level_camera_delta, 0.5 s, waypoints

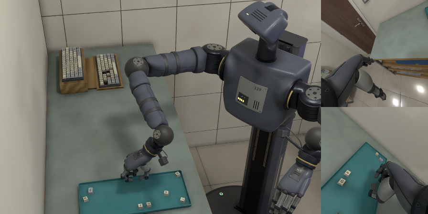R -84 1232 1168, 0 100 0, -98 0 -18, 9, tips 18 30 106, 18 64 108, 7 44 74, -10 40 67, -21 39 59. L 380 1061 922, 0 100 0, 68 0 74, 96, tips 15 12 123, 21 -106 124, 4 -106 125, -13 -107 122, -28 -104 102. Base. Camera 1284, 0 61 80, 100 -1 0

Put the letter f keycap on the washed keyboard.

R517530418500499500501t500500500m500500500r500500500l500500500 L500500500 B500500500
